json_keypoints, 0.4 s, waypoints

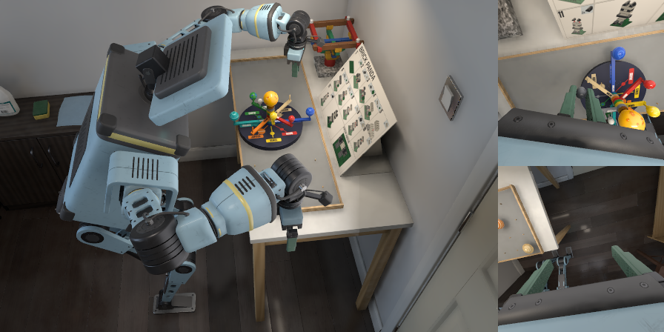R 445 -400 320, 0 0 -100, 0 -100 0, 110. L 605 356 186, 1 0 -100, -38 -93 -1, 19. Base. Camera 309 -994 1299, 5 63 -77, 99 -11 -3
{"right": {"points": [444.6, -400.3, 439.7, 444.5, -335.3, 319.7, 444.5, -465.3, 319.7]}, "left": {"points": [603.6, 355.6, 305.8, 598.0, 338.0, 185.7, 612.5, 373.8, 186.0]}, "base": [0.0, 0.0, 0.000]}

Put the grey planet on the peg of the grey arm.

{"right": {"points": [444.4, -400.3, 440.6, 444.6, -335.3, 320.6, 444.6, -465.3, 320.6]}, "left": {"points": [513.4, 314.9, 295.1, 499.1, 303.8, 175.1, 528.5, 325.2, 175.1]}, "base": [0.1, 0.0, 0.000]}
